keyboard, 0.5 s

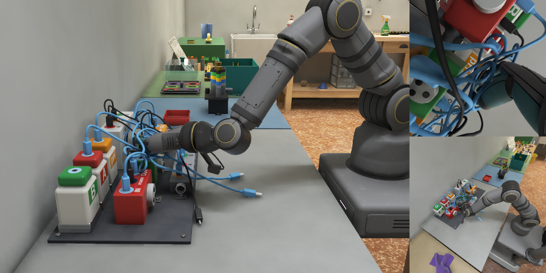R -127 301 829, -48 19 86, -87 -1 -48, 5, tips 14 35 101, 17 50 103, 3 55 104. Base. Camera 415, 0 33 94, 100 0 0

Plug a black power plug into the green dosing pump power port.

> d18 r12 s33 z12 thumb -1 -11 4 index 0 6 2 middle 0 2 1
